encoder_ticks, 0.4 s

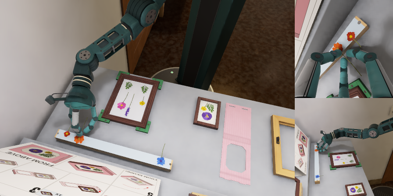R joints -8 45 36 81 -40 91, 725 220 37, 41 46 -79, -52 -59 -61, 13, tips 0 -15 152, 13 8 152, -13 7 152. Torso joints 682. Base. Camera 714 601 714, -31 -45 -84, -82 57 0
1958,2561,2460,2972,1592,3083,13,0,-15,152,13,8,152,-13,7,152,682,0,0,2048

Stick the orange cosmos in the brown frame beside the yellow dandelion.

1958,2562,2455,2977,1593,3078,4,0,-11,151,9,5,151,-8,5,151,682,0,0,2048
